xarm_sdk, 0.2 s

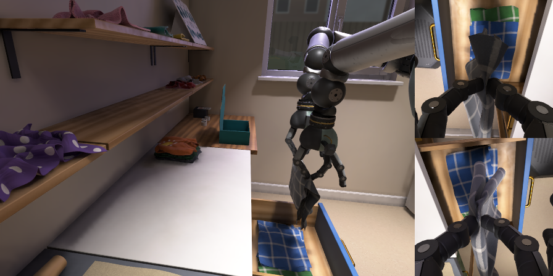R 478 0 957, 0 15 -99, -100 -1 -1, 0, tips 0 -15 146, 23 78 145, 0 2 148, -23 77 145. L 476 169 957, 1 -5 -100, 100 1 1, 0, tips 0 11 144, 23 -78 145, 0 -6 145, -23 -89 140. Base. Camera 650 832 1268, 18 -93 -32, -98 -19 2
right.set_servo_cartesian([477.8, -0.1, 957.0, -179.7, 8.9, -89.2])
right.set_gripper_position(1)
right.move_thumb(0.0, -15.5, 145.8)
right.move_index(23.0, 78.0, 144.6)
right.move_middle(0.0, 2.4, 147.7)
right.move_ring(-23.0, 77.1, 145.1)
left.set_servo_cartesian([476.3, 169.5, 957.2, 179.4, 3.1, 90.5])
left.set_gripper_position(0)
left.move_thumb(0.0, 11.0, 143.9)
left.move_index(23.0, -77.9, 144.9)
left.move_middle(0.0, -6.0, 145.3)
left.move_ring(-23.0, -88.6, 140.3)
base.move(0.0, 0.0, 0.0)

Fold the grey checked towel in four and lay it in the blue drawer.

right.set_servo_cartesian([473.9, -0.4, 954.2, -179.7, 8.9, -89.2])
right.set_gripper_position(0)
right.move_thumb(0.0, 2.4, 137.9)
right.move_index(23.0, 77.6, 144.7)
right.move_middle(0.0, -23.7, 131.7)
right.move_ring(-23.0, 77.2, 145.1)
left.set_servo_cartesian([472.5, 169.2, 954.3, 179.4, 3.2, 90.5])
left.move_thumb(0.0, -19.6, 124.5)
left.move_index(23.0, -77.5, 145.1)
left.move_middle(0.0, 35.9, 111.7)
left.move_ring(-23.0, -89.1, 139.9)
base.move(0.1, 0.0, 0.0)
